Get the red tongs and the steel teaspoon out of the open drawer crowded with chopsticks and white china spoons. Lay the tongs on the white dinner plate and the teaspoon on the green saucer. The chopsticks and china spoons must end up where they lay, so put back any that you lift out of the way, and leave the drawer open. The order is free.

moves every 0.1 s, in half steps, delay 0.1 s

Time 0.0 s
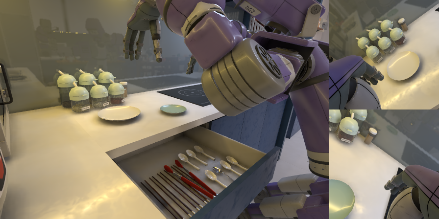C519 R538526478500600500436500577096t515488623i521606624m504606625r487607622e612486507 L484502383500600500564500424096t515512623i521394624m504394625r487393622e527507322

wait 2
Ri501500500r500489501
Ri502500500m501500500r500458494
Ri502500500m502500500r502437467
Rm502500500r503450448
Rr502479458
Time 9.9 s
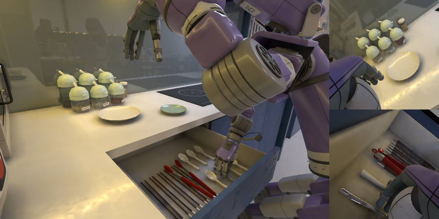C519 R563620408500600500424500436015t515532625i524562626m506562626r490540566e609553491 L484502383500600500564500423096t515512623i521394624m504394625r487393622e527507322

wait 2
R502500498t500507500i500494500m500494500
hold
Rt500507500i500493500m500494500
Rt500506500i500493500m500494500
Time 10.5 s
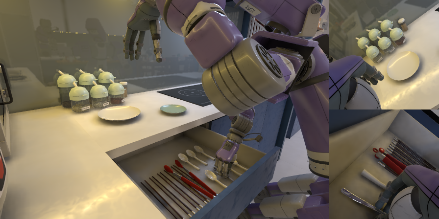C519 R563620407500600500424500436005t515537625i524557626m506557626r490540566e609553491 L484502383500600500564500423096t515512623i521394624m504394625r487393622e527507322

Rt500502499i499497499m500499499
Rt500504498i499498498m500499498r500500499
Rr500500498
hold
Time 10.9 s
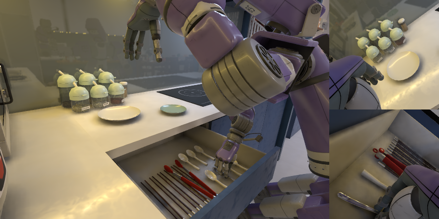C519 R563620407500600500424500436002t515537625i524554626m507556625r490540565e609553491 L484502383500600500564500423096t515512623i521394624m504394625r487393622e527507322

Rt501504499m500498500r500501498
hold
hold
R500494500r500500499
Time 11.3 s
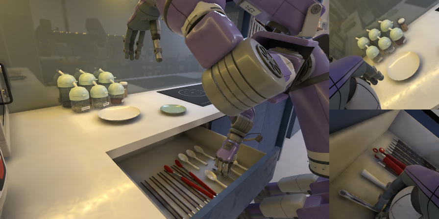C519 R563620407500600500424500436000t515539624i524555625m507555625r490541563e609553491 L484502383500600500564500423096t515512623i521394624m504394625r487393622e527507322

R500488500
R500480500e491486505
R500476500e491484507
R500484500i500499500e495490505
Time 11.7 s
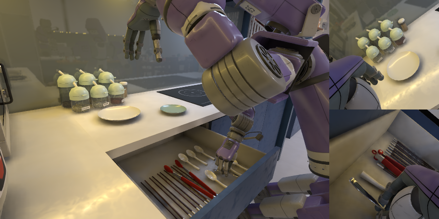C519 R563617407500600501424500435000t515541624i524554625m507554625r490541562e607551492 L484502383500600500564500423096t515512623i521394624m504394625r487393622e527507322

R500494500e498498502
hold
hold
R500508500
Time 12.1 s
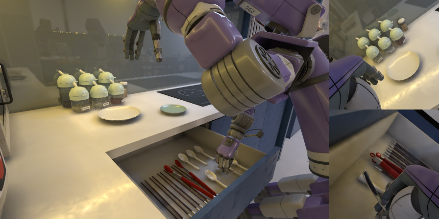C519 R563615407500600500424500436000t515541624i524553625m507554625r490541562e607551492 L484502383500600500564500424096t515512623i521394624m504394625r487393622e527507322

R500514500
R500518500
R500518500t500501500
R500516500
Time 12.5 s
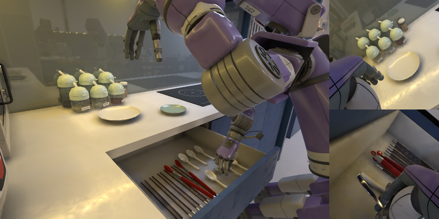C519 R563618407500600500424500436000t515541624i524553625m507554625r490541562e608553492 L484502383500600500564500423096t515512623i521394624m504394625r487393622e527507322

R500512500
R500506500
R500502500i500499500m500499500
hold
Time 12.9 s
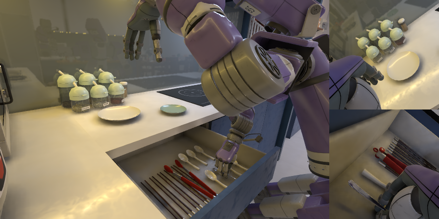C519 R563621407500600500424500436000t515542624i524553625m507554625r490541562e608554491 L484502383500600500564500423096t515512623i521394624m504394625r487393622e527507322

hold
hold
Rt500498500i500502500m500502500r500500501
Rt500493500i501507500m500507500r500499503
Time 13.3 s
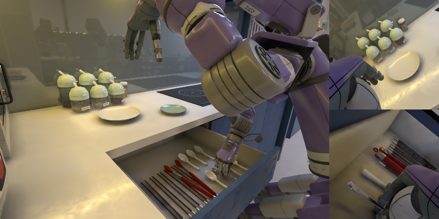C519 R563621407500600500424500436000t515541624i524553625m507553625r490541562e608554491 L484502383500600500564500423096t515512623i521394624m504394625r487393622e527507322

Rt500489500i500510500m500510500r500499504
hold
Ri499505500
Rm500502500
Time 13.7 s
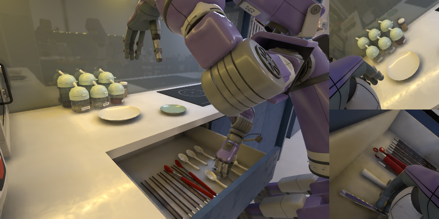C519 R563621407500600500424500436016t515531624i524562625m507563625r490540566e608554491 L484502383500600500564500423096t515512623i521394624m504394625r487393622e527507322

hold
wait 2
R500498502500498500500t500502500i500498500m500497500
R500496502500496500500t500504500i500496500m500495500
R500496502
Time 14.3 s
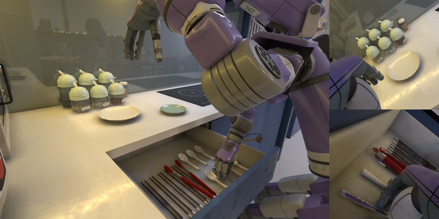C519 R563620407500600501424500435016t515531624i523563625m507562625r490540566e608553492 L484502383500600500564500423096t515512623i521394624m504394625r487393622e527507322

Rt500503500i500496500m500495500
Rt499503500i500496500m500495500
R500500500i500496500m500495500
Rt500503500i500496500m500495500
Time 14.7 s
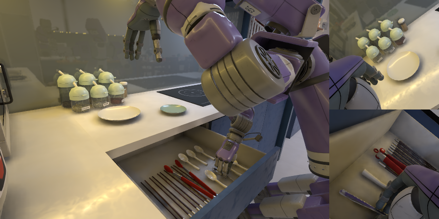C519 R563620408500600500425500434006t515535624i524558625m507556625r490540566e608553492 L484502383500600500564500423096t515512623i521394624m504394625r487393622e527507322

Rt500503500i500496500m500495500
Rt500499500i500496500m500499500
Rt500501500m499498499
Rt501504499i500500499m499497499r500500499
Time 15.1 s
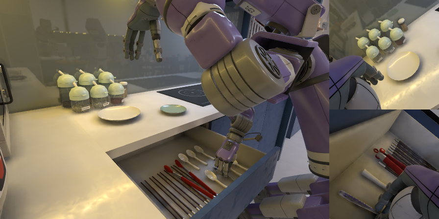C519 R563620407500600500425500434003t515535624i524554626m507553626r490540566e608553492 L484502383500600500564500423096t515512623i521394624m504394625r487393622e527507322

Rr500500498
Rr500500497
Rt500504499i500499500
Rr500501498
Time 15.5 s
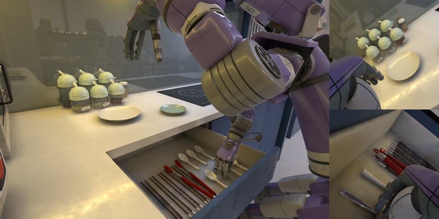C519 R563620408500600500425500434002t515536624i524555625m506553626r490540564e608553492 L484502383500600500564500423096t515512623i521394624m504394625r487393622e527507322

hold
hold
R500496500
R500490500
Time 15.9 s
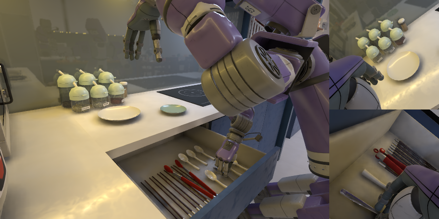C519 R563620407500600500425500434002t515536624i524554625m506553626r490541562e608552492 L484502383500600500564500423096t515512623i521394624m504394625r487393622e527507322

R500480500
R500476500e491482507
R500482500
R500494500m500499499
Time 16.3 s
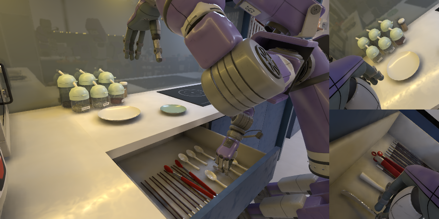C519 R563616407500600500425500434000t515539624i524553625m506551625r490541562e607550493 L484502383500600500564500423096t515512623i521394624m504394625r487393622e527507322

hold
hold
R495500505
R489502508500498500500t500497500i500502500m500503500
